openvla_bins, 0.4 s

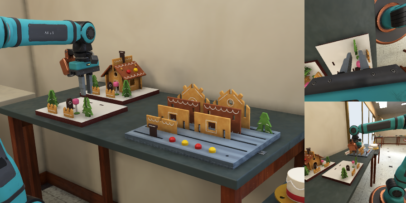R -253 -39 1528, 4 96 27, -65 23 -73, 22. Camera 474, -4 -96 -27

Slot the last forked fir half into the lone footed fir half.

177 102 100 129 170 139 59
